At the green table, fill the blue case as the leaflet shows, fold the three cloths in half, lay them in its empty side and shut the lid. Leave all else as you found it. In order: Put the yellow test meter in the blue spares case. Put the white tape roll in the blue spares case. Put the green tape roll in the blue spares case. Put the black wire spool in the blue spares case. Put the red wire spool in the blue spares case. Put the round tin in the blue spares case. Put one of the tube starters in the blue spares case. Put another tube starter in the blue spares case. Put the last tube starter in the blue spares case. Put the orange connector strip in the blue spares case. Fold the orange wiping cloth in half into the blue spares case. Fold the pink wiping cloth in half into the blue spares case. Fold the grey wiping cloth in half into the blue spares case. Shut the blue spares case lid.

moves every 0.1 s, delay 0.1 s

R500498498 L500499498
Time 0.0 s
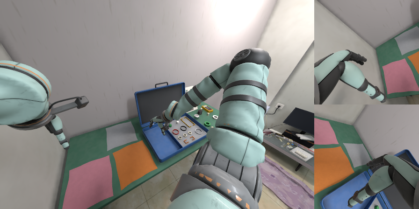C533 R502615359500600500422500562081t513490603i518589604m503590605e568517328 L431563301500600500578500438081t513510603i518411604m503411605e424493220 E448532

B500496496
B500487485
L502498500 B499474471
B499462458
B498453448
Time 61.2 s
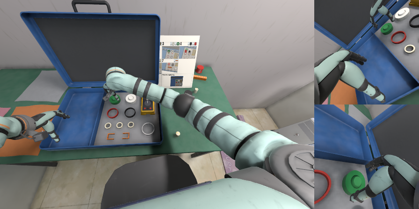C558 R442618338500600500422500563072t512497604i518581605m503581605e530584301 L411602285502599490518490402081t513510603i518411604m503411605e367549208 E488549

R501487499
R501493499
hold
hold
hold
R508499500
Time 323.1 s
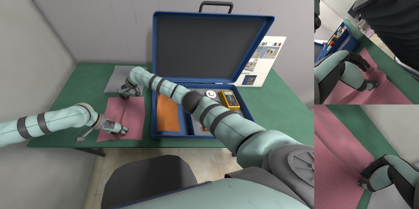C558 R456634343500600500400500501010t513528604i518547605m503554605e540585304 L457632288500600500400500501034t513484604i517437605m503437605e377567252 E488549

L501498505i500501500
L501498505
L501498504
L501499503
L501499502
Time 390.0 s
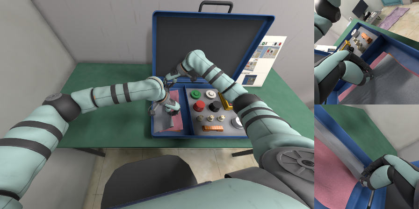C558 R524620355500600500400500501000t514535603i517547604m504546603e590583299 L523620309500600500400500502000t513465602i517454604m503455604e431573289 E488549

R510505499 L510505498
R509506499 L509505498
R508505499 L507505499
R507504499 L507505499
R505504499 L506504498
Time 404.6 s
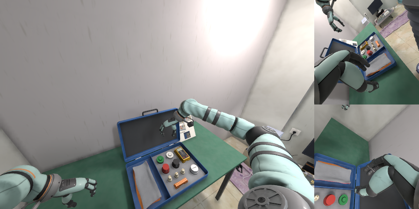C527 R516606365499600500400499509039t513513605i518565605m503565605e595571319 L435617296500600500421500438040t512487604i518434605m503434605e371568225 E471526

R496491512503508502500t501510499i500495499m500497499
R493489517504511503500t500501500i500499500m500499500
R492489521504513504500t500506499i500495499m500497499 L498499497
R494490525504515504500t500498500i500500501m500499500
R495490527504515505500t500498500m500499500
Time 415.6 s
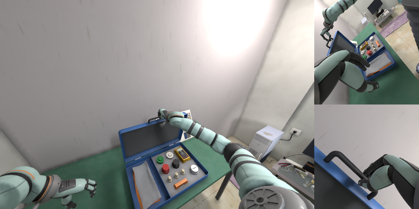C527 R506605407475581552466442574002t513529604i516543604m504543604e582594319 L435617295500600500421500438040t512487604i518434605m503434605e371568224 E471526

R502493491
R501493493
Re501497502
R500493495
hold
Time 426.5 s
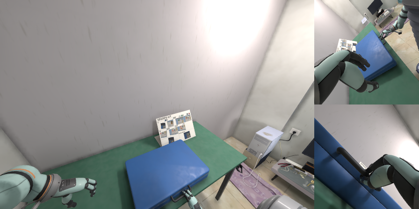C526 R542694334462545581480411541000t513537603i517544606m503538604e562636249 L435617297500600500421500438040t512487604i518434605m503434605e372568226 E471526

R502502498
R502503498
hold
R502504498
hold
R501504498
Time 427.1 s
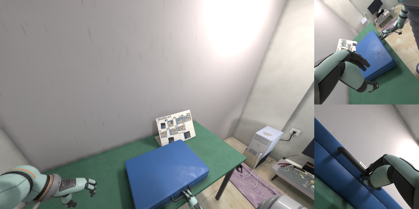C526 R542694334462545581480411540000t513539602i517546606m503538604e562636250 L435617297500600500421500438040t512487604i518434605m503434605e372568226 E471526

Rt501513494
R502504498
Ri499482492
hold
Rt502512494i499481492
Rt502512494
R501503497i497481491m501496497
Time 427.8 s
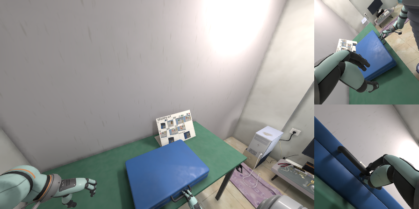C526 R542695334462545580480411541000t513541602i518546606m503538604e562637250 L435617297500600500421500438040t512487604i518434605m503434605e372568226 E471526

Ri499481492
hold
hold
R502497499i498480492
Rm501496499
Rm501498499
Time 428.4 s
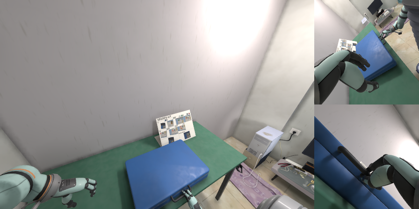C526 R542694334462546580480411541000t514539602i518545606m503537603e562636249 L435617296500600500421500438040t512487604i518434605m503434605e372568226 E471526

Rt502514493i497481491
hold
R501497498
hold
R502498498t502514493i498485493m500498499
Rt502513493i498486493
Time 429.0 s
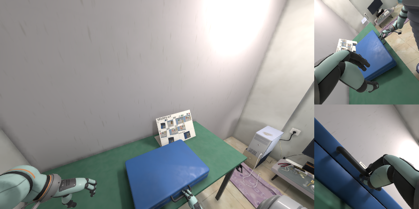C526 R542693334462546580480411541000t514538602i519543606m504537603e562636248 L435617296500600500421500438040t512487604i518434605m503434605e371568226 E471526

R501501499t501511494i499488495
R501504498t501504498i501495499m500499500
R501506497t500498500i502502501m500501500
R501505496t499496500i500502500m500502500
R501503496i500501500m500502500
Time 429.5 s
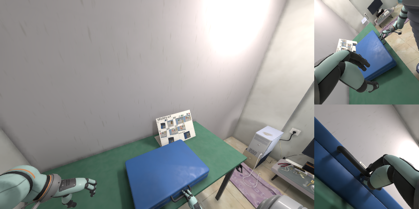C526 R542694334462545581480411540000t514538601i519550607m503538603e562637251 L435617297500600500421500438040t512487604i518434605m503434605e371568226 E471526

R500501497t499495501i500498499m500502500
R500499497t499494501i500500498m500504500
R500498497t499487502i499506497m500513500
R500498497t499484502i500514497m500518501
R500497498t500488502i499512498
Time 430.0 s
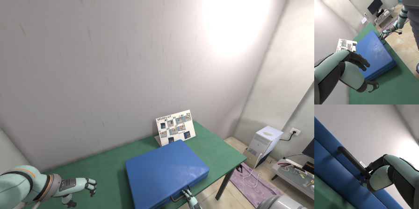C526 R542694333462546580480411541009t513528603i518553606m503547603e562636249 L435617296500600500421500438040t512487604i518434605m503434605e371568226 E471526

Rt500494501i500505500m501509502
R500498499
R501498499i500498501
R501498498m500501500
R502498496
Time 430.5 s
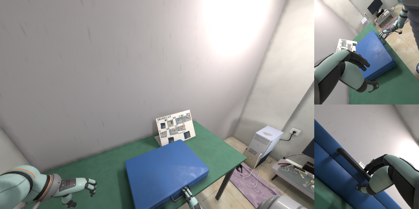C526 R542693333462546580480411541028t513519604i518561605m504559605e562636248 L435617296500600500421500438040t512487604i518434605m503434605e371568226 E471526

R503496494
R504494493
R505493490
R505493488
R506491489
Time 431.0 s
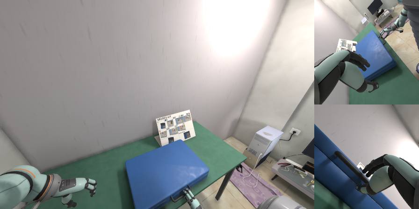C526 R544691329462546580480411541028t513519604i518560606m503559605e563635241 L435617297500600500421500438040t512487604i518434605m503434605e371568226 E471526

R508489490
R511486491499500500500
R514482493497500499500
R517478495496500498500e519488477
R519475496496500498500e528484479
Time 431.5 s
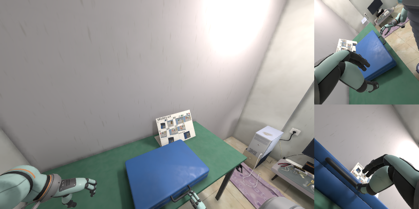C526 R550684324463549579478413544028t513519604i518560606m503559605e569630230 L435617297500600500421500438040t512487604i518434605m503434605e371568226 E471526

R518475497495500498500e531482482
R517477497495500498500e531481486
R513482498497500499500e524485491
R509488499498500500500e515490495
R504493499e508495498
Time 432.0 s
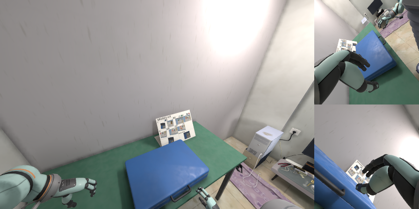C526 R559673323464557574476418552028t513519604i518560606m503559605e583622224 L435617297500600500421500438040t512487604i518434605m503434605e371568226 E471526

hold
R500499500
hold
hold
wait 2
R501499501
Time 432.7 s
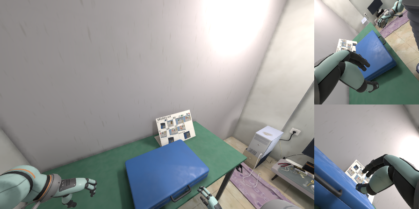C526 R559672323464557574476418552028t513519604i518560606m503559605e584621223 L435617297500600500421500438040t512487604i518434605m503434605e371568226 E471526

R501500503
hold
hold
hold
E502510
E505534
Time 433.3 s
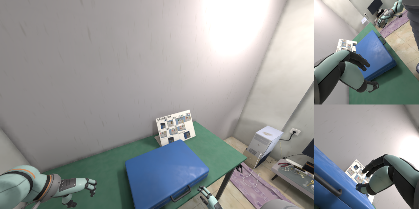C526 R560672324464557574476418552028t513519604i518560606m503559605e584622224 L435617297500600500421500438040t512487604i518434605m503434605e371568226 E471526

E508562
E510580
E509577
E506553
hold
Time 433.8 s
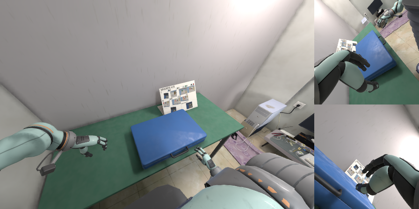C546 R564665323468557575478418553028t513519604i518560606m503559605e584614223 L438609302500600500419500442040t512487604i518434605m503434605e371560234 E474545

hold
hold
hold
hold
hold
R501497500500500499500t500498500i500502500m500502500 L500499499t500502500i499498500m500498500
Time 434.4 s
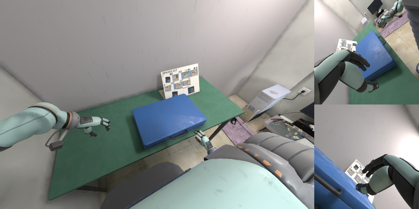C549 R564663323468557576478418553028t513519604i518560606m503559605e584612223 L438608303500600500418500442040t512487604i518434605m503434605e371559236 E474549

R502496499t500492500i500507500m500508500 L499499498t500507500i499493500m500492500
R505493498t500487500i500513500m500513500 L498499496t500513500i500487500m500487500
R507491498499500500500t500483500i500516500m500517500 L498499494500499500500t501517500i500484500m500483500
R508490498t500482500i500518500m500518500 L498500494t501518499i500486500m500483500
R509489498t500482499i500517499m500518500 L497500494500499500500
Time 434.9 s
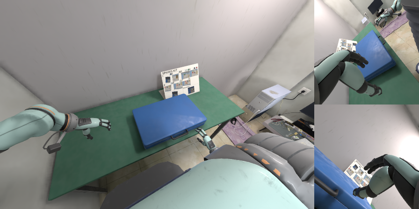C549 R567660323469558575478419554063t512502605i518578606m503577606e586610221 L437608301500600500419500441075t513505605i518417605m503417606e370559234 E474549

R509489497500500499500 L497500493i500494499
R508490497499500499500 L497500494
R508489498 L497500494500499500500
R509489498 L497500494
R509489498499500500500 L497500494
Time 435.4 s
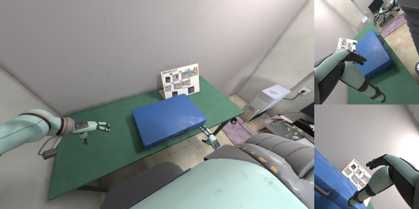C549 R572654321469559574477420555081t512490603i518587605m503589606e590606218 L436609297500600500420500440081t513511603i518411604m503411605e369558229 E474549

R509489498 L497500493500499500500
R508489498 L497499493
R508490498499500499500 L497499494
R508490498 L497500495499499500500
R508490498 L497500495
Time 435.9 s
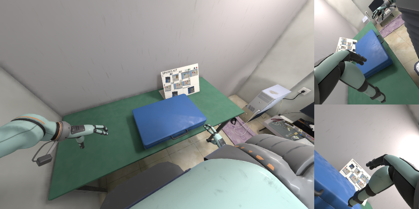C549 R577649320470561573476421556081t512490603i518587605m503589606e594601216 L434609294500600500421500439081t513511603i518411604m503411605e368557226 E474549

R506493499 L498500496
R504496500500501500500 L499499498
R502497500 L499499499
hold
hold
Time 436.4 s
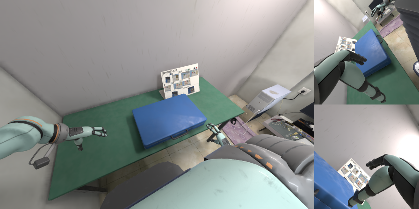C549 R579647320470561573477421557081t512490603i518587605m503589606e595600215 L433610292500600500421500439081t513511603i518411604m503411605e368557224 E474549

hold
hold
hold
hold
L500499502
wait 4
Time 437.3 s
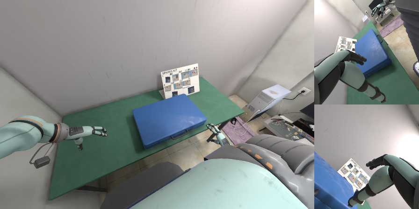C549 R579647320470561573477421557081t512490603i518587605m503589606e595600215 L433610293500600500421500439081t513511603i518411604m503411605e368557225 E474549

hold
hold
hold
hold
hold
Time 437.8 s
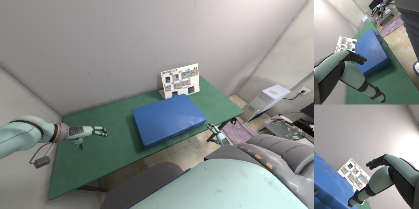C549 R579647320470561573477421557081t512490603i518587605m503589606e595600215 L433610293500600500421500439081t513511603i518411604m503411605e368557225 E474549

done
